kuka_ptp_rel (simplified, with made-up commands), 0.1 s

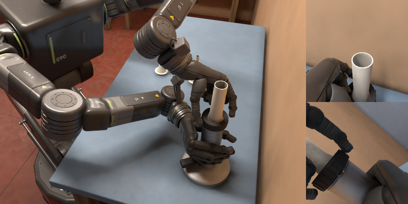R joints 97 -1 -105 75 0 -95 -163, 707 40 113, 95 31 1, 31 -95 -1, 15, tips 16 17 123, 18 53 126, 4 41 122, -12 47 122, -28 58 109. L joints 128 11 -103 82 68 -91 143, 660 39 190, 50 -25 -83, -44 -90 0, 44, tips 15 -6 125, 15 -87 126, 6 -44 74, -10 -40 66, -21 -39 59. Torso joints 151. Base. Camera 885 -382 663, -52 51 -68, 71 71 -1

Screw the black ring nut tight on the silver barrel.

R: PTP_REL {A1 -0.24, A2 -0.20, A3 0.37, A4 -0.44, A5 -0.23, A6 -0.08, A7 -0.19}
R: GRIP(0.7)
L: PTP_REL {A1 0.00, A2 -0.45, A3 0.03, A4 -0.61, A5 0.23, A6 -0.64, A7 0.44}
L: GRIP(44.5)
